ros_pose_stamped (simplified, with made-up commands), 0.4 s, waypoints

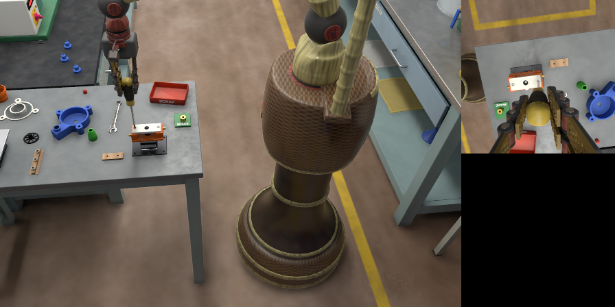R 622 201 1124, 2 2 -100, 99 11 2, 31. Base. Camera 232 1213 1974, 5 -67 -74, -100 -9 2
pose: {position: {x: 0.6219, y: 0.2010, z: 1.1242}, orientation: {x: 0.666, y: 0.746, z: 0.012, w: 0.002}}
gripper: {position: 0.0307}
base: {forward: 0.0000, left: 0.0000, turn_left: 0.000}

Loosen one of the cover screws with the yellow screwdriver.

pose: {position: {x: 0.6180, y: 0.1975, z: 1.1205}, orientation: {x: 0.214, y: 0.977, z: 0.006, w: 0.003}}
gripper: {position: 0.0003}
base: {forward: 0.0000, left: -0.0001, turn_left: 0.000}
